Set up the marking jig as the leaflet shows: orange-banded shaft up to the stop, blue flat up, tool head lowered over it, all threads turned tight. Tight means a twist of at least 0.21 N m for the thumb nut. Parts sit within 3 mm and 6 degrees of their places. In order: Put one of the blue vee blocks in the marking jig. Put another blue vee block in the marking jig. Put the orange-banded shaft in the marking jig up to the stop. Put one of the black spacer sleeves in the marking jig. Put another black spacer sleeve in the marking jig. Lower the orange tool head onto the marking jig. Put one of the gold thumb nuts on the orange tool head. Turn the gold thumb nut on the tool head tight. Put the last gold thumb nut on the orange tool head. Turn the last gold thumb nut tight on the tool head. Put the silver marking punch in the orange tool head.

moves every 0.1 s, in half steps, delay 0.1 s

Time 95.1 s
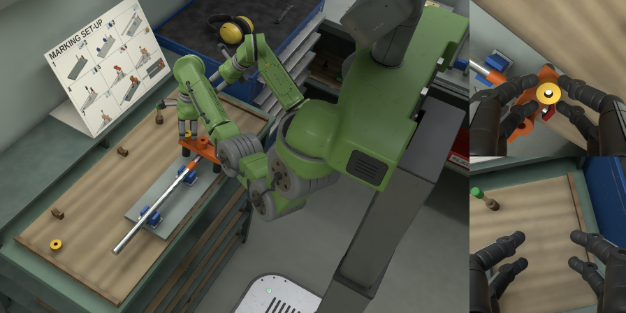C548 R512779583463587532565500576052t519466646i518535647m482534646r482466646e588759518 L488790536500600500478500597021t518519646i518481647m482481647r482519647e526737468

L501498497502384499500
L501498497502384499500
L501498497499384498500
L501498497499384498500
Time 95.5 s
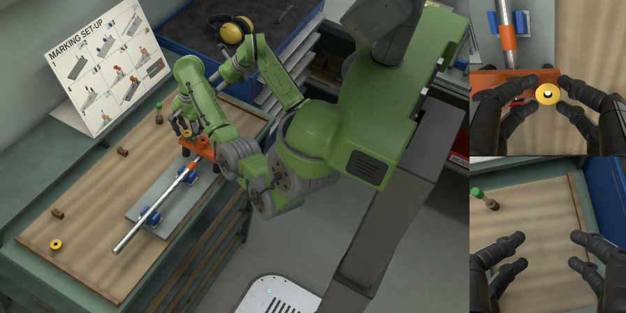C548 R512779583463587532565500576052t519466646i518535647m482534646r482466646e588759518 L488790536500600501410500545021t518519646i518481647m482481647r482519647e525741469

L501498497500384500500
L501500497500386500500
L501498497500386500500
L501498497500384500500
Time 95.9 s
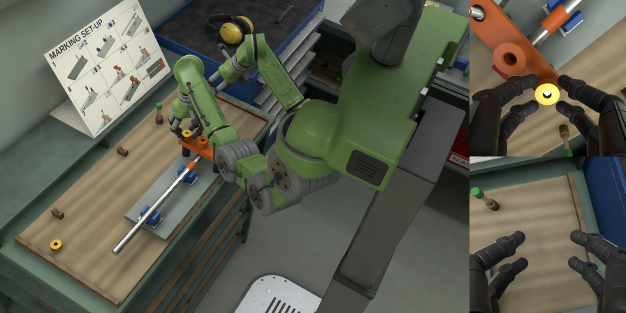C548 R512779583463587532565500576052t519466646i518535647m482534646r482466646e588759518 L488790536500600501409500459021t518519646i518481647m482481647r482519647e525744469

L502500496499384498500
L501498497500384500500
L501498497500386500500
L501498497502386499500
